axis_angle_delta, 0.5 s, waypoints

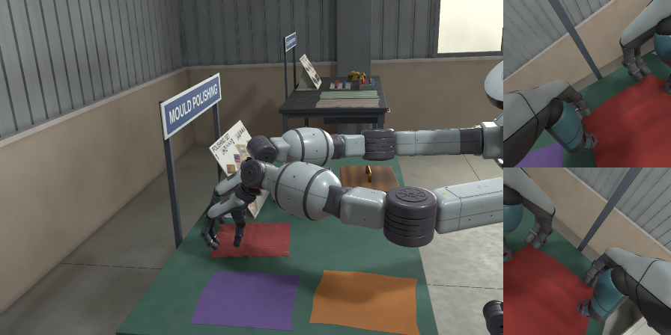R 1063 57 47, 1 0 -100, 97 23 0, 42, tips 22 26 153, 30 89 155, 6 88 154. L 1033 233 45, 0 0 -100, -99 -12 0, 43, tips 21 -26 153, 30 -89 155, 6 -90 154. Base. Camera 628 1549 733, 22 -92 -31, -98 -21 -6

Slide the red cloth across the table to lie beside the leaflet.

right position: -5.1 -2.6 0.4; rotation: 0.05 0.01 -1.00 4.6; gripper: 4.5; thumb: 0.0 -0.1 0.0; index: 0.0 0.2 0.0; middle: 0.0 0.3 0.0
left position: -4.9 -1.1 0.4; rotation: 0.10 -0.48 0.87 0.5; gripper: 4.6; thumb: 0.0 0.1 0.0; index: 0.0 -0.2 0.0; middle: 0.0 -0.1 0.0
base: 0.0 0.0 0.0
